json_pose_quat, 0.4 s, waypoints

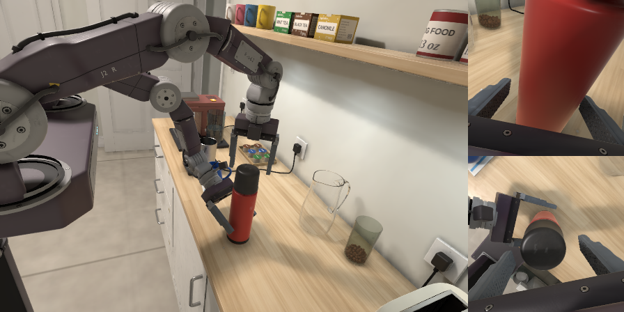R 547 -24 275, 1 0 -100, 82 -57 0, 96. L 546 -24 70, 39 -79 -47, -90 -44 0, 104. Camera 214 -605 647, 38 80 -46, 92 -38 11
{"right": {"position": [0.547, -0.024, 0.275], "rotation": [0.000, 0.886, 0.465, 0.003], "gripper": 0.096}, "left": {"position": [0.546, -0.024, 0.070], "rotation": [0.271, 0.728, -0.452, 0.438], "gripper": 0.104}}

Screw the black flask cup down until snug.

{"right": {"position": [0.546, -0.024, 0.328], "rotation": [-0.001, 0.886, 0.465, 0.002]}, "left": {"position": [0.513, 0.041, 0.094]}}
